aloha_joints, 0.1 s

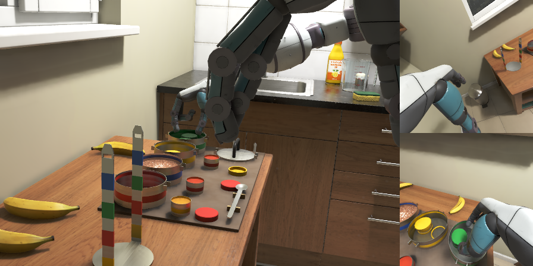R joints 127 80 -118 96 99 -26 23, 727 -507 85, 5 41 -91, 99 -12 0, 31, tips 21 22 154, 22 94 155, 9 54 92. L joints 109 106 -60 130 88 -69 28, 502 499 364, 0 0 -100, -100 0 0, 119, tips 22 14 152, 30 -130 154, 6 -130 154. Torso joints 392. Base. Camera 564 862 447, 9 -96 -26, -99 -10 5
[1.899, 1.844, -1.039, 2.263, 1.540, -1.212, 0.485, 1.00, 0.022, 0.014, 0.152, 0.030, -0.130, 0.154, 0.006, -0.130, 0.154, 2.222, 1.403, -2.058, 1.674, 1.729, -0.454, 0.399, 0.26, 0.021, 0.022, 0.154, 0.022, 0.094, 0.155, 0.009, 0.054, 0.092, 0.392, 0.000, 0.000, 0.000]

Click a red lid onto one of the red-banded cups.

[1.900, 1.845, -1.040, 2.263, 1.541, -1.211, 0.484, 1.00, 0.022, 0.014, 0.152, 0.030, -0.130, 0.154, 0.006, -0.130, 0.154, 2.230, 1.412, -2.051, 1.716, 1.680, -0.476, 0.415, 0.26, 0.022, 0.023, 0.154, 0.022, 0.094, 0.155, 0.009, 0.055, 0.093, 0.392, 0.000, 0.000, 0.000]
